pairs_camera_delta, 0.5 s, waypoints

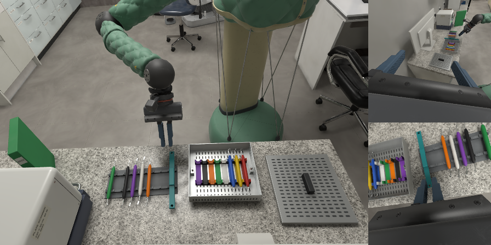R -54 61 708, 8 97 25, -100 7 5, 12. L 654 -160 336, -82 56 9, -23 -47 86, 110. Base. Camera 643, -8 -66 -75

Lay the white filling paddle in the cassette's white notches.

R: position x=-84 y=+28 z=+17 rotation rx=-0.1 ry=-0.5 rz=-0.6 | L: position x=+0 y=+1 z=+0 | base forward=+0 left=+0 turn_left=+0.0
